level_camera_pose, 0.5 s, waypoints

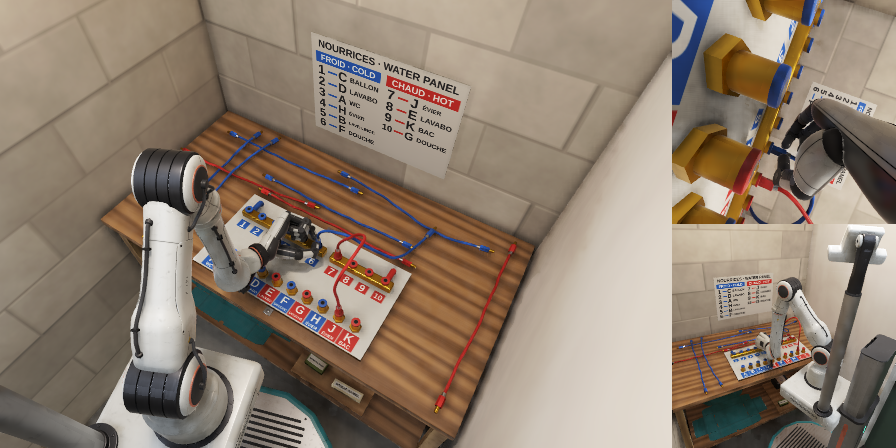R -51 1049 715, 93 34 14, -15 0 99, 3, tips 22 49 154, 26 82 157, 9 64 89, -15 62 79, -32 60 72. Base. Camera 1124, 0 80 59, 100 0 0
R487762429593534514485500599003t500500500i500500500m500500500r500500500l500500500 B500500500

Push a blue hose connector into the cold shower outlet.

R480753430594535504498495600009t502496501i499506499m500498516r500496511l501496508
